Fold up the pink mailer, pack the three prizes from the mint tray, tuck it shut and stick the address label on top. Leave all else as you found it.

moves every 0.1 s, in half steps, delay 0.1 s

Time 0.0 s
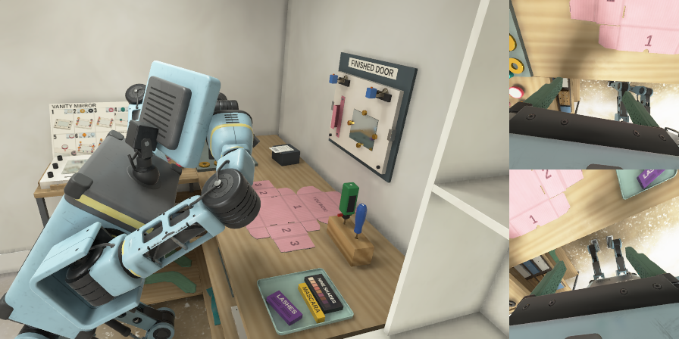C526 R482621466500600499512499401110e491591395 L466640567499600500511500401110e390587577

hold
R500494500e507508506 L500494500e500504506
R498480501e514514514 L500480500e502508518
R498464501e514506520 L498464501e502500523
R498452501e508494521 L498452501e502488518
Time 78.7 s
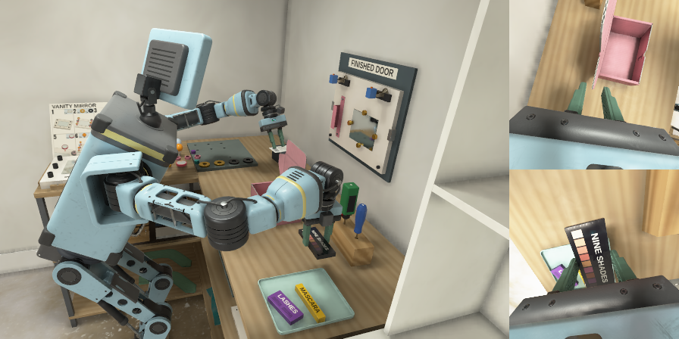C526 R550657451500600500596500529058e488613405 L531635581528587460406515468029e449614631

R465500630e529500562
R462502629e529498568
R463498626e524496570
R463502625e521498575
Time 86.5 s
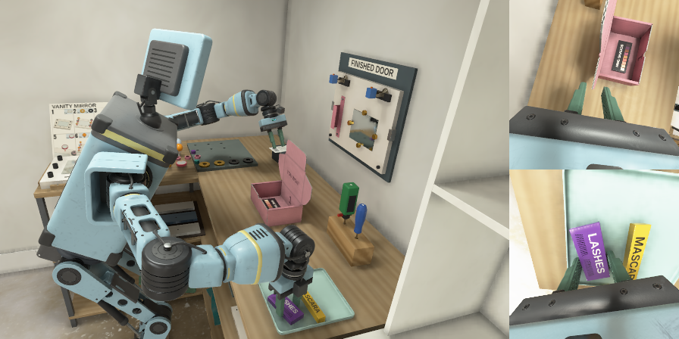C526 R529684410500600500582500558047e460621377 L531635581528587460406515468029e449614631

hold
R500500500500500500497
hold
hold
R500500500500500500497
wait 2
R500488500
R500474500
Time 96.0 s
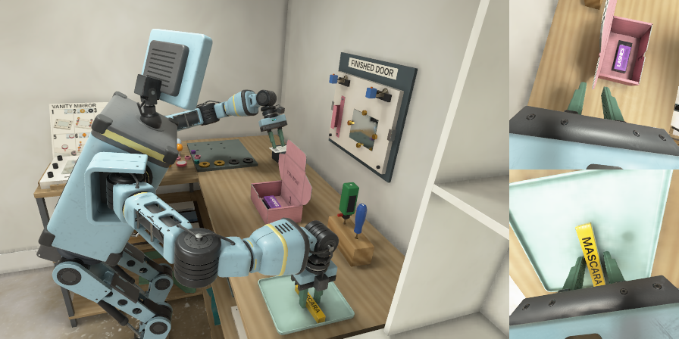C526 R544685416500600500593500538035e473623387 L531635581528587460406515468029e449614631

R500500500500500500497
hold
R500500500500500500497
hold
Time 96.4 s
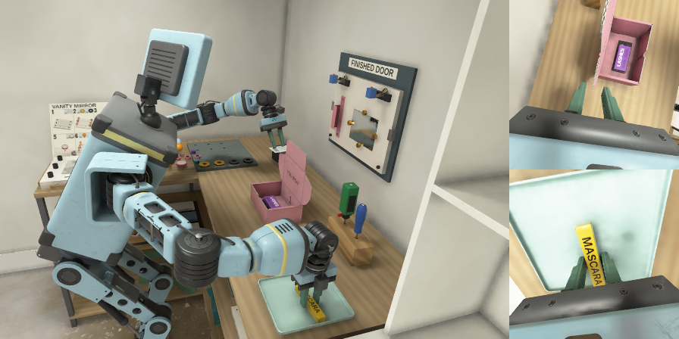C526 R544685416500600500593500538029e473623387 L531635581528587460406515468029e449614631

R500500500500500500497
hold
R500500500500500500497
hold
R500500500500500500497
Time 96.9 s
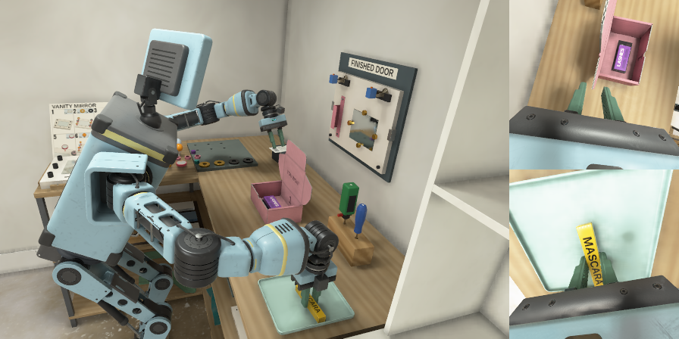C526 R544685416500600500593500538022e473623387 L531635581528587460406515468029e449614631

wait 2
R500488500
R500474500
R500452500
R500432504
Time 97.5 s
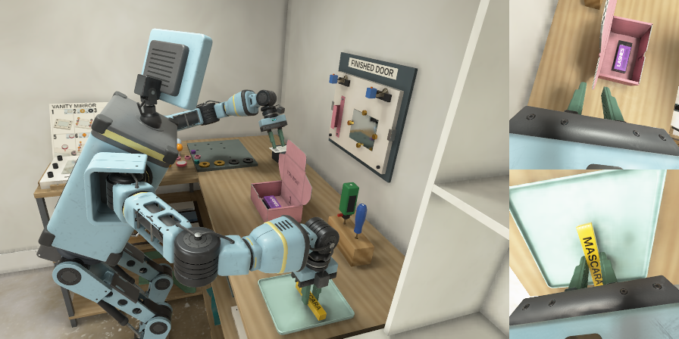C526 R544681416500600500593500538021e473622387 L531635581528587460406515468029e449614631

R502410518
R506404538500502500500
R510422573
R512450602500504500500e544476550
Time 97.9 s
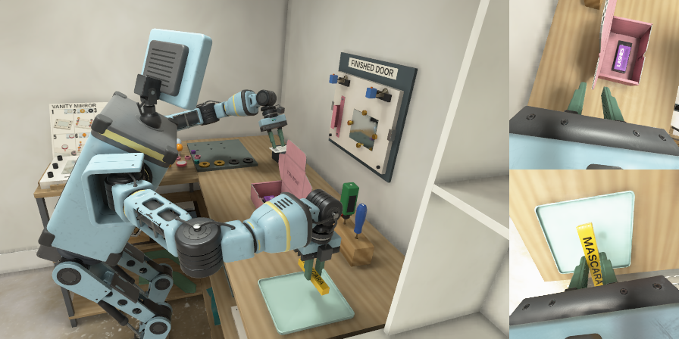C526 R545662422500600500593500537021e475617389 L531635581528587460406515468029e449614631

R513474621
R511488628500504500500
R501498632500504500500
R494498630500506500500e541494572
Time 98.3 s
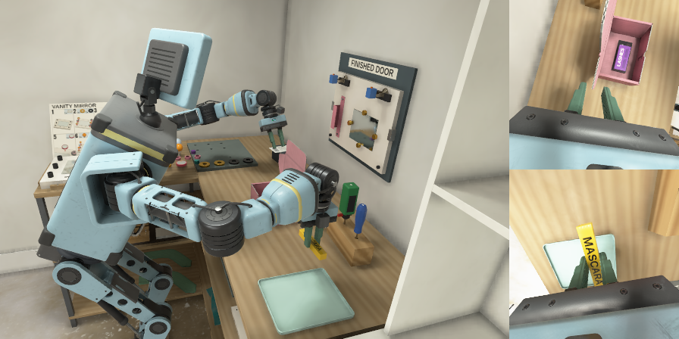C526 R548657448500600500594500535021e485614401 L531635581528587460406515468029e449614631

R484500631e534492570
R475500629500504500500e530496570
R468500627500504500500e526498571
R466502623502504499500e526498576
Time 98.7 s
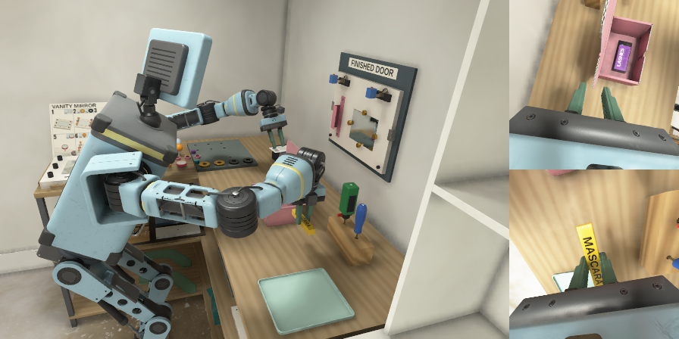C526 R544657476500600500595500531021e493613417 L531635581528587460406515468029e449614631

R465500619e519498574
R463502614500502500500e516500579
R466500611e510496579
R467506602
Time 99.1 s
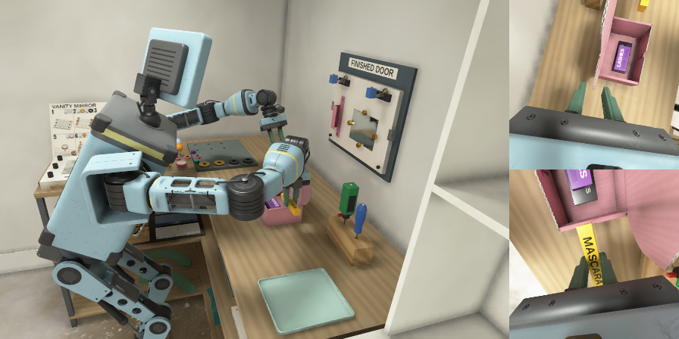C526 R536657502500600500596500529021e498612434 L531635581528587460406515468029e449614631

R472502598
R473510589
R477510583
R480514573
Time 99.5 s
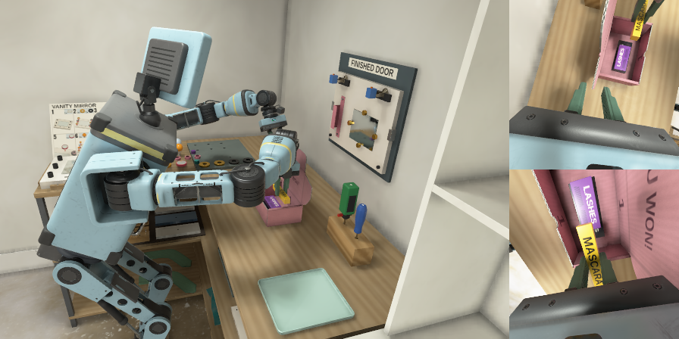C526 R530658523500600500596501529021e499613452 L531635581528587460406515468029e449614631

R483518564e492502554
R487518552
R493510528
R499502509
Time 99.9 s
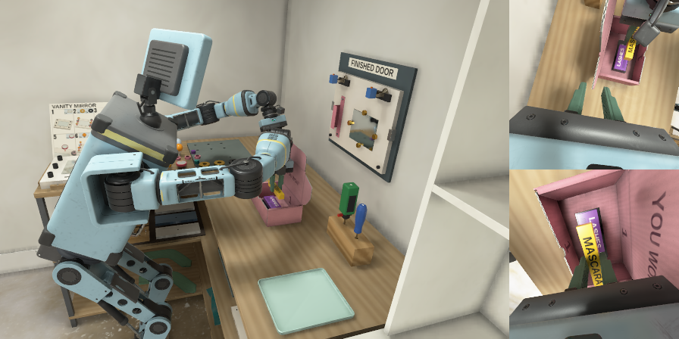C526 R527662536500600500596500529021e497614466 L531635581528587460406515468029e449614631

hold
hold
R497534510
R494566519
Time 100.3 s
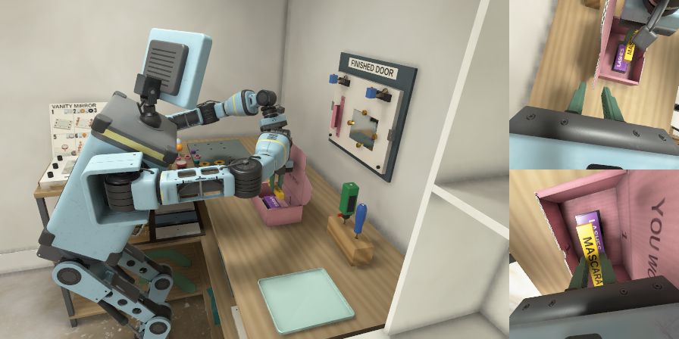C526 R527663536500600500596500529021e497614466 L531635581528587460406515468029e449614631

R495572515
R496558508
R499536503
R500514500500500500512
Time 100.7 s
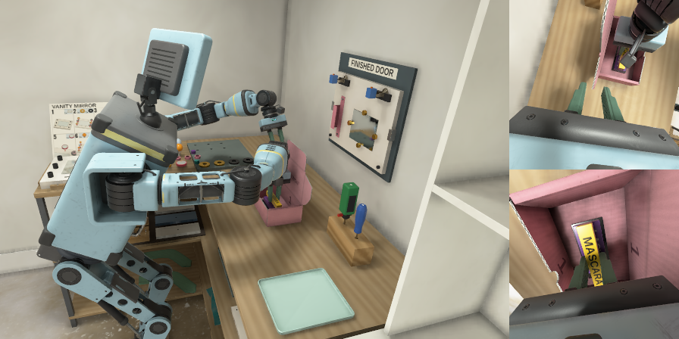C526 R526677539499600500596500529021e497622468 L531635581528587460406515468029e449614631

hold
hold
hold
R500492500
R499454498502500499500e503470490
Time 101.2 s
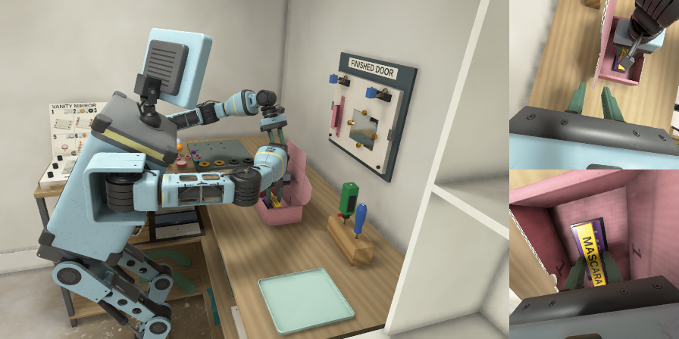C526 R526678539500600500596500529033e497623468 L531635581528587460406515468029e449614631

R500412496504500500500e504450488
R500388489508500504500e505446483
R499384485512500504500e504448471
R498386477519500506500
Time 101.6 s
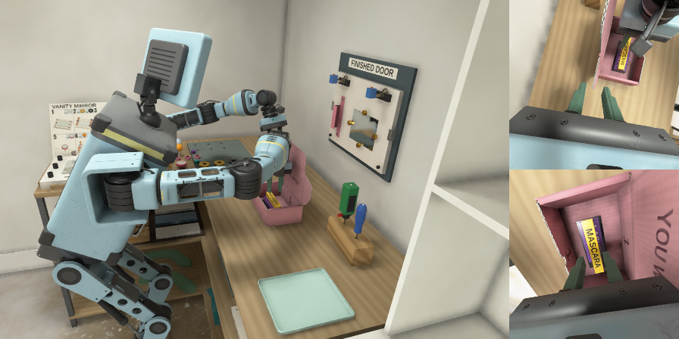C526 R526662538499600503596500529033e497614466 L531634581528587460406515468029e449614631

R499388468527500509500
R504388460531500510500
R509390460532500507500e500472432
R517392464534502505500
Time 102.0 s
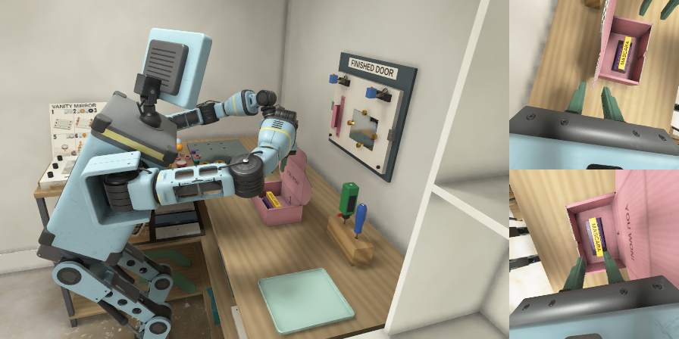C526 R527634530493597525596499529033e498605450 L531635581528587460406515468029e449614631

R526398467534502505500
R543416473529500502500
R562438484523500500500
R571472497514502497500
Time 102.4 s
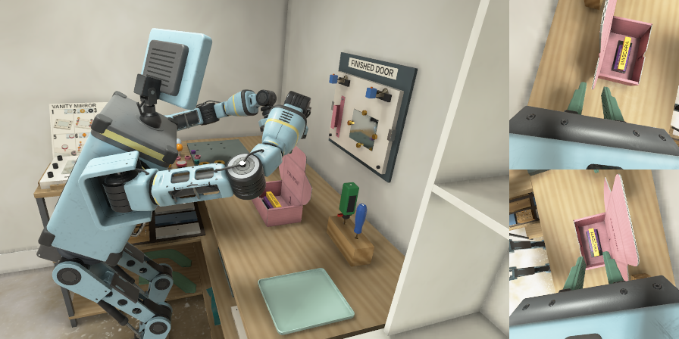C526 R532615524492589545596495528033e498602444 L531635581528587460406515468029e449614631

R573504507505502496500
R559522517
R541528519501500497500
R521520511
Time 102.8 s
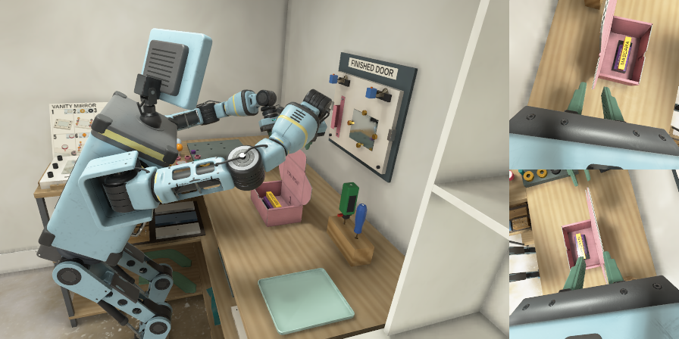C526 R547613525494586551596491527033e497599453 L531635581528587460406515468029e449614631

R508508504499502498500
hold
hold
R498518511 L505522490499500503500
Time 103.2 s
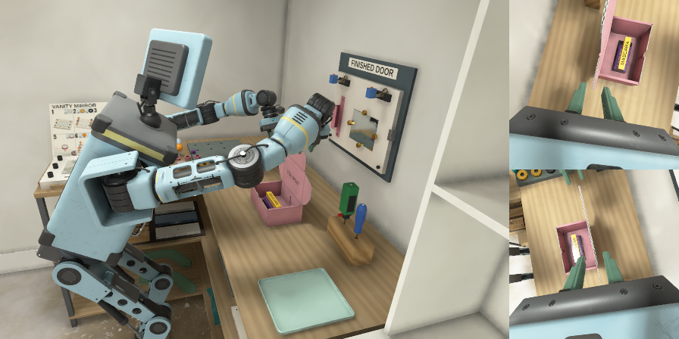C526 R550615526495586551596490526033e497600455 L531635581528587460406515468029e449614631

R495536521499498503500 L509544478499502503500
R494544525e503520509 L510554471500502504500
R493540526499498503489e500516504 L509548471500502504485
R488530515 L505534479498502505500
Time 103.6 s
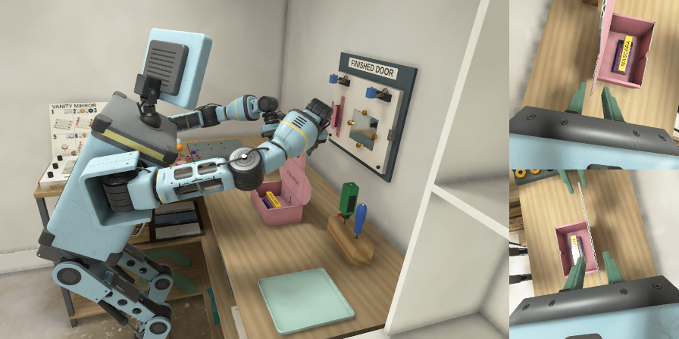C526 R549621530493586550596491527033e498603457 L533642577525588459406513469029e451618629

R485518506501496502483 L498524488498504507478
R487506499501496497500 L495510493498504505500
R486502497504498488500 L494504496500504504500
R488502496507500474500
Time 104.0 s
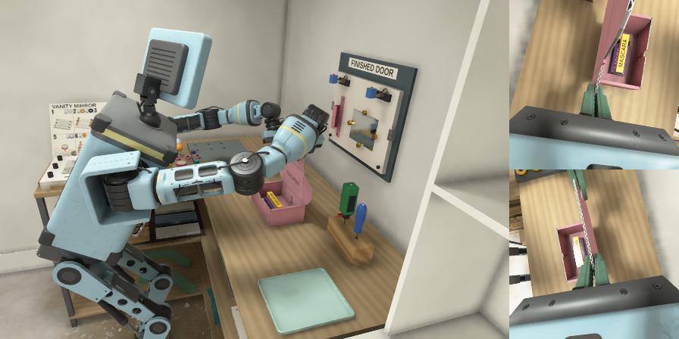C526 R546626532492586550595492529006e498606455 L533647574521588457405509471002e453620627

R487502494511500462500
R487504494516500456500
R485508495517500449500
R485512495519500442497e488530415
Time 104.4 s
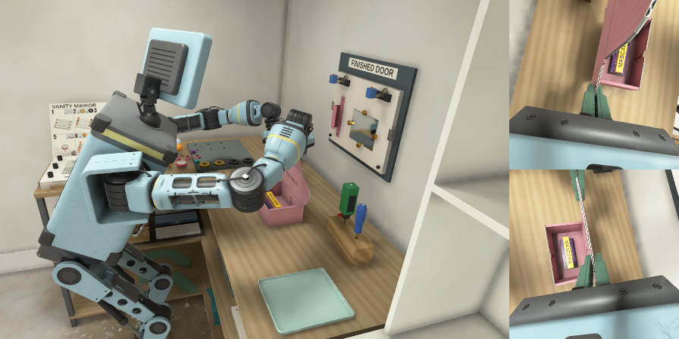C526 R543626531514581557590465527007e499612439 L533647573520588457404508472002e453620627

R485516495520500437500
R488518496519500436500
R492516496520502437504
R497510499514500463500
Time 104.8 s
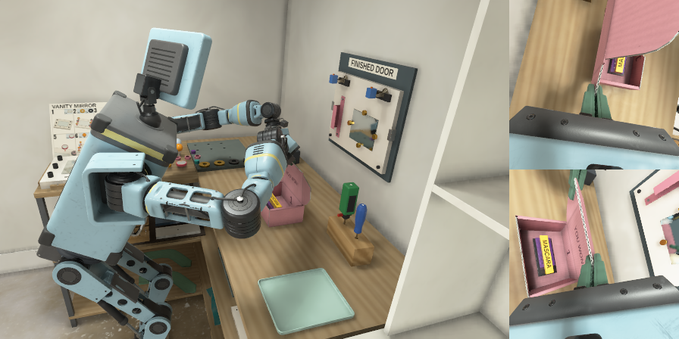C526 R539629530547558567564425520003e495620422 L533647574520588457404508472002e453620627

R500506500504500488500 L498504501499500503500
hold
hold
R500500500500500500500 L500500500500500500500
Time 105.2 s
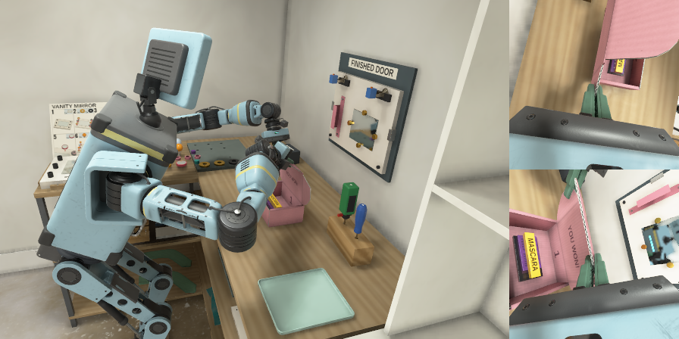C526 R539630530556545570550415515005e494625418 L533647574520588457404508472002e453620627

hold
hold
hold
hold
R500508500508500476500 L501502502499500503500
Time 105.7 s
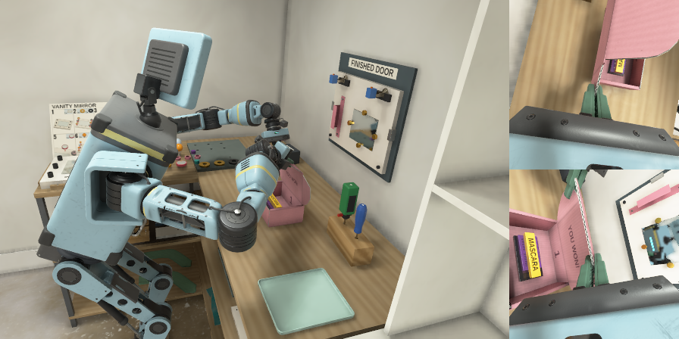C526 R538630530556545570550415515005e494624418 L532647573521588457404509472002e453620627

R498516501516500451500e480588486
R496520500519502442500e471616490 L500504500499502503500
R497520499518502444500e464612494
R498518501517500449503e460602500
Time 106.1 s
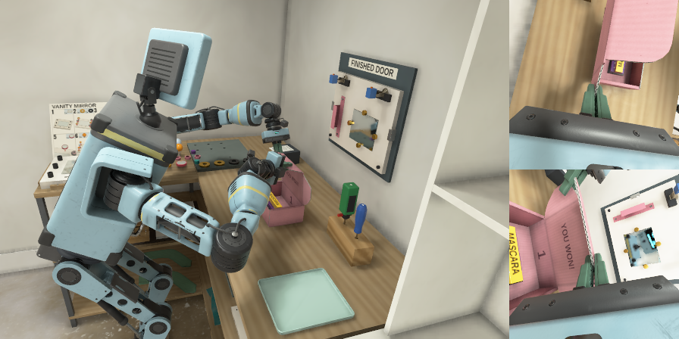C526 R537633529567513573514401504005e488644416 L533647574520588457404508472002e453620627

R500512500511500466500e473564501 L500504500499500503500
R500506500503500490508e492518501
R502496499494500519500
R502486499488500543500
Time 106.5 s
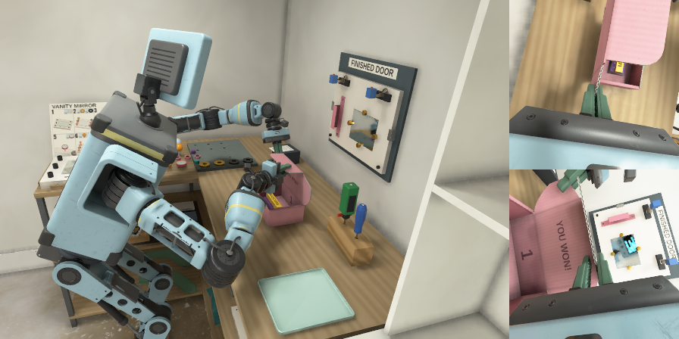C526 R537634529568502573502400501013e485652416 L533647574519588457404508472002e453620627

R502484495481500554511e535392498
R506486487480500556500e528388496
R511484477482500556506e517410500
R518486463482500556500e508442499
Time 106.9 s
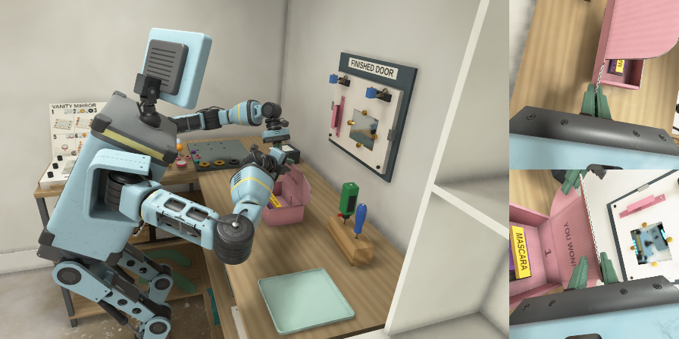C526 R539631527561536571540409512030e491632415 L533647574519588457404507472002e453620626

R525488452482498556503e506456504
R526496450483498557500
R528498454481500558500
R529508457481500558500
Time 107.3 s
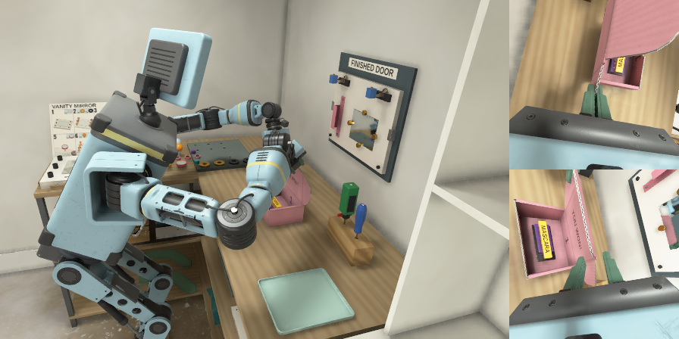C526 R544628517539566564573436522033e493621416 L533647574519588457404507472002e453620626

R531516463481500558500
R530532472480500554500
R527544481480502550497
R519562499483502540500
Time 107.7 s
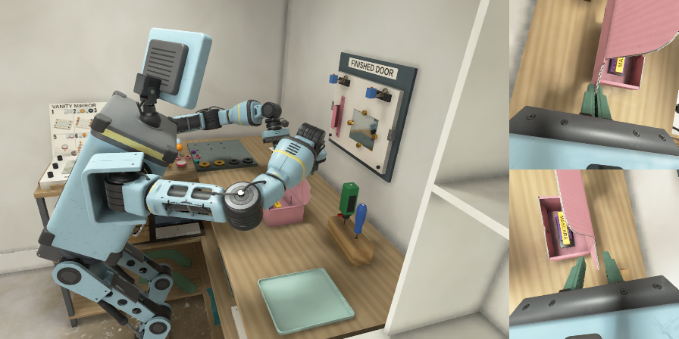C526 R551633510506585553592475529031e497615427 L533647574519588457404507472002e453620626

R511576517488502526484
R503564520493502511500
R500534513497502503500
R502512506
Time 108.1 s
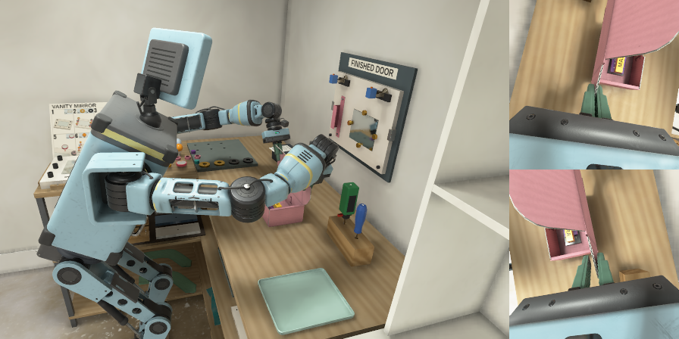C526 R553646513492588547595493529014e499618440 L533647574519588456404507472002e453620626

R501506502
hold
hold
R504500500500502500486 L499504498499496503500
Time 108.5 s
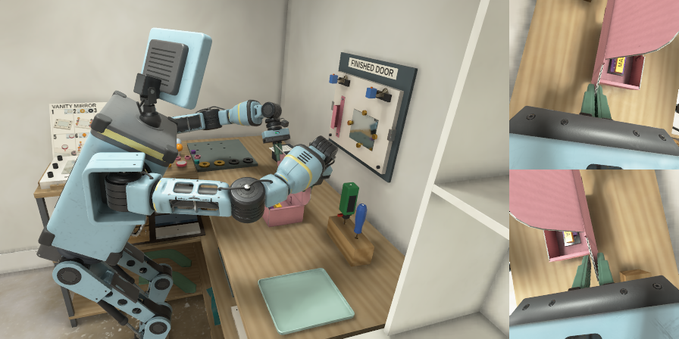C526 R553647513492588547595493529014e499618441 L533647574519588457404507472002e453620626

R507500502502510499500 L497504499498486501500
R498500501503532501500e494504462 L492504496498464501500
R487500499504556500500 L486506492496442500500
R478500499504568500500 L483506487496432500500
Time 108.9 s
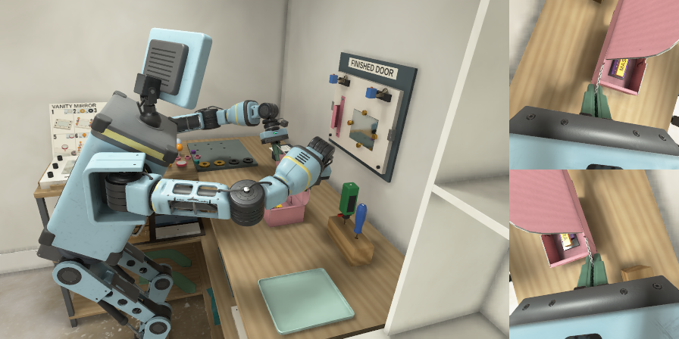C526 R553647513500588548599493513003e499619437 L532647573527588460411507454002e451620629

R479502501504570500500 L482506485496430500500
R481502507505570502500e491494463 L485506482496432501500
R482502509505570502500 L489506481494432502500
R481500511505568502500 L491506480494432502500
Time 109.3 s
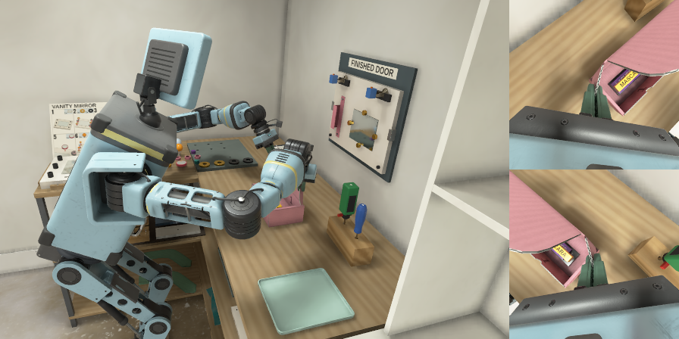C526 R548648513525586545592494461002e496620425 L528647570546586476446506416002e446620633

R482500515505568502500 L492506477495430504500e527484475
R485500518505570502500 L495506476495428504500
R487500522504572500500 L497506475494428502500
R487500524506570500500e511486553 L499506475496430501500
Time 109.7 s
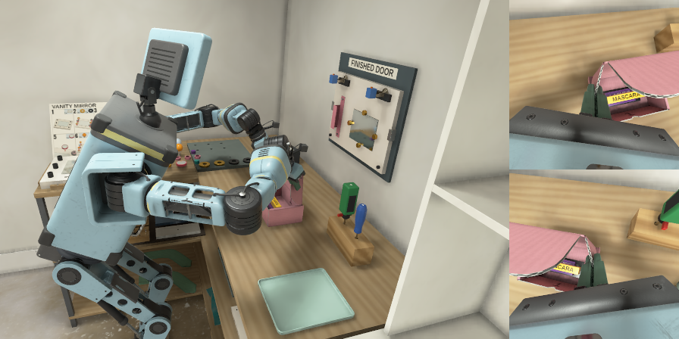C526 R544648516544585530559498419002e497618427 L527647566554584500497502400002e451617629

R487502524507564495500e509488554 L499508475495436498500
R482506515511546483500 L491514476499456485500
R477514508510528471500 L482520479505476473500
R474522503509514460500 L476528481513488465500
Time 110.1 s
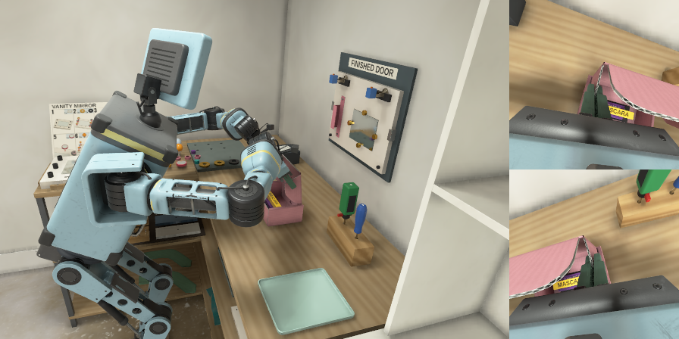C526 R541649518559578518523505403003e498617434 L526648562559578520537497407002e459617620

R472528500507506455500 L472534482517494460500e505520492
R472532500506502453500 L473538484519500459500e506522487
R475534501504502454500 L476540487520502461500e507532485
R481534501503500456500 L481540490520504463500e509530484
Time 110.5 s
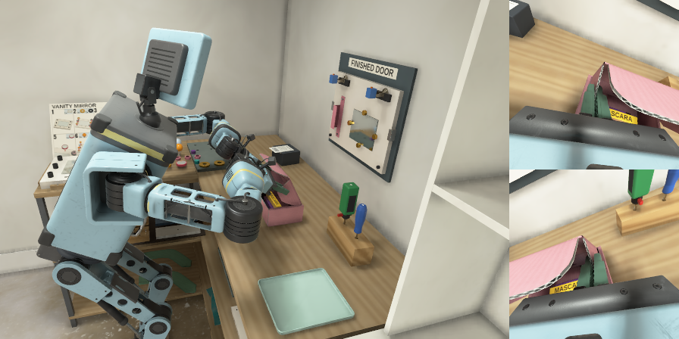C526 R535654517583551524523509403004e496625427 L520654560581551528537492407002e458622621

R485532501501498461517 L483538489521504469500
R490520502497498480500 L490526491513504484500
R489506500492500496511 L495514491506506498500
R471484490488500507500e504478499
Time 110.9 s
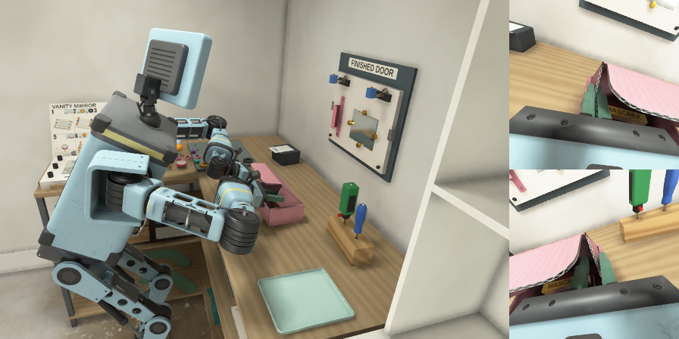C526 R531659516591529529528506404024e495633426 L517659560591528531534495406002e459627618

R451468477483496511503e503462490
R462470465466494517500e503444484 L499508496500502504500
R485478459448492521504e501430487
R497476463439486525500
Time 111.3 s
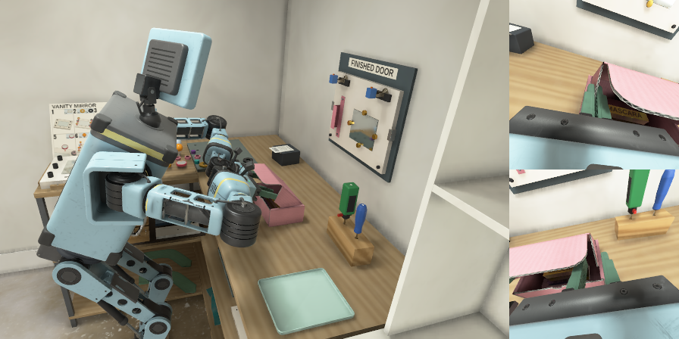C526 R523653510586546523533486407031e495621423 L517659559591528530532496405002e459627618

R498474467438480527506
R499466473438474529500
R497464480441472530506
R497458491444466533500
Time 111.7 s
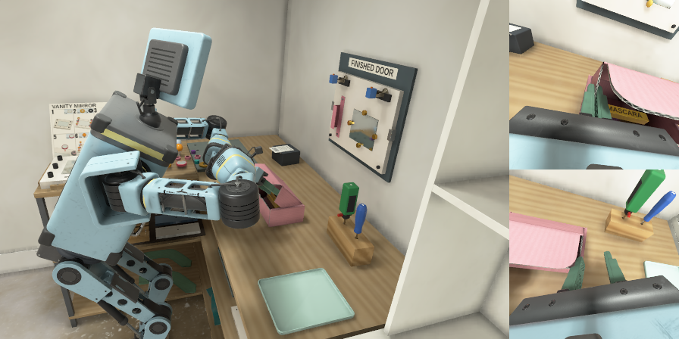C526 R523646504572568513552459425043e495609421 L517659559591528530532496405002e459627618

R497454499449462536507
R497452510454456536500
R497454520460454536506
R496456536466452534500
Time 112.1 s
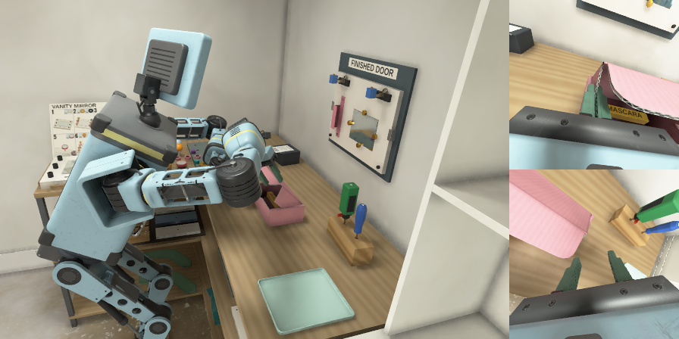C526 R522635506547588502584457467056e494595428 L517659559591528530532496405002e459627618

R497462550471450532505e503470567
R496474570479450529500e504480581
R496482587488452526503e503490590
R496494589494458519500
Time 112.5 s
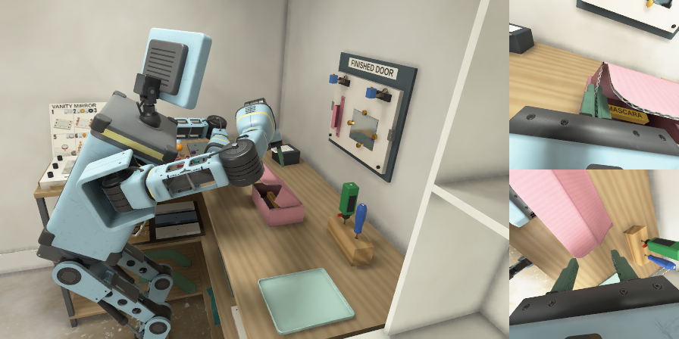C526 R521628518528596500596472502064e495591440 L517659559591528530532496405002e459627618

R497500584497466514500
R497512573500472511500
R498518558501478508500
R501516532502486506500
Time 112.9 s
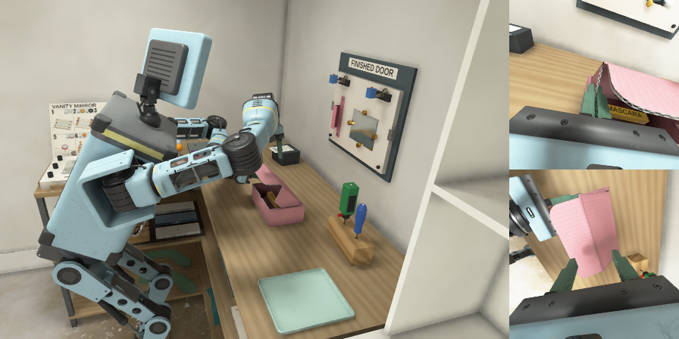C526 R520629535517599504595483527064e495592458 L517659559591528530532496405002e459627618

R502506510501496502503
hold
hold
hold
hold
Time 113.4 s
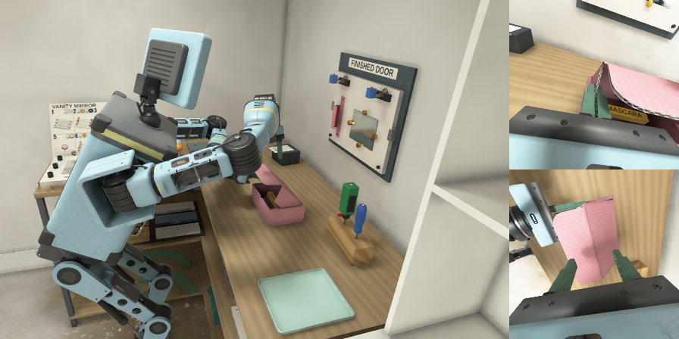C526 R520631538515599505594484530067e495594462 L517659559591528530532496405002e459627618

hold
R497524497
R493550494
R493562492e510528481
R492558495e508524480 L499508498498500505516
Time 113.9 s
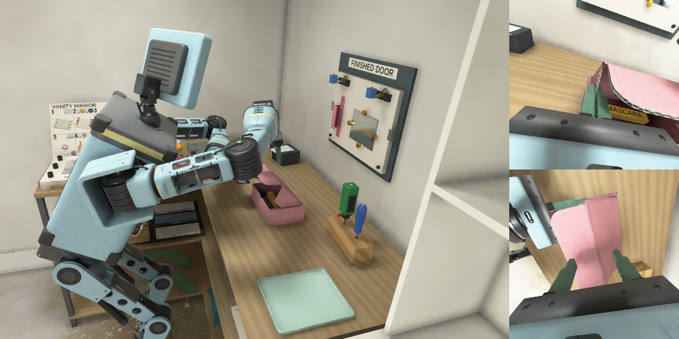C526 R519639536515599505594484530067e496598460 L517659559591528530532496405002e459627618

R494550496e506520487 L499508498495502504500
R496542500 L497506499491506503521
R497524499 L482494496477514506500
L463480492459524511504
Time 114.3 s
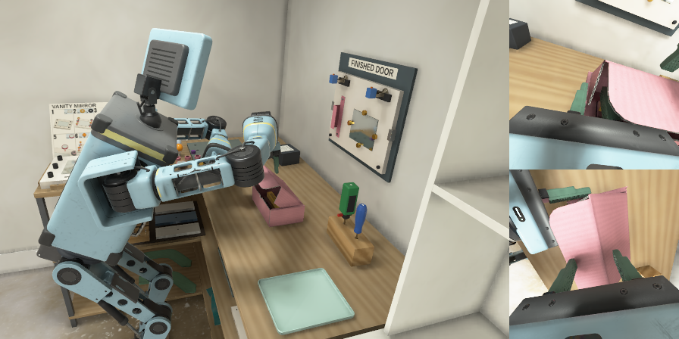C526 R517646536514599505594485529067e497601458 L516661559591531526529494405024e458628619

L453472494449530517500e424480583
L455480499454530521505e415476582
L469480514483532523500e421456569
L480484527513538523507
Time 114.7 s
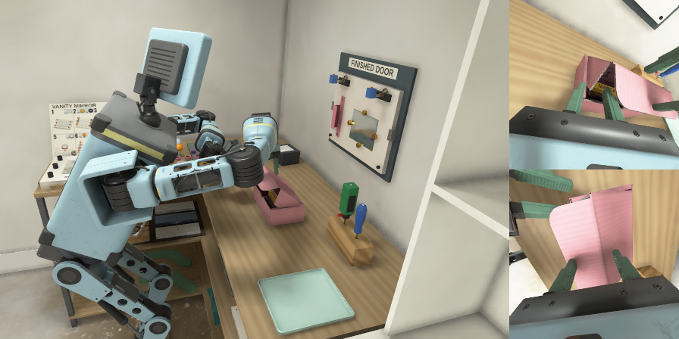C526 R518647536514599505594485530067e497601458 L507657559588547496513468406033e444626635

L486488533526542525500
L487492535531544525508
L491494533532548522500
L496496529531550521511
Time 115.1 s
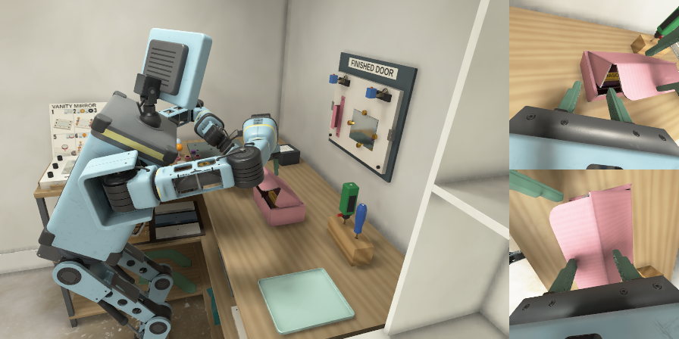C526 R518648536515599504594485530067e497602458 L504655566575564481485488402048e430614645

L503496525528552519500
L507498519528554518512e491462499
L511500513525554516500
L514502510523554517510
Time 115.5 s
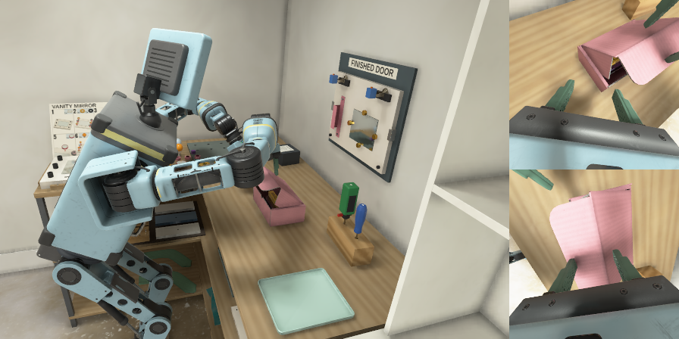C526 R518647536515599504594485530067e497602458 L505654571556578471449504414071e425606647

L519504506521554516500
L523506500518552515507
L527512492514548514500
L531514485512544515505
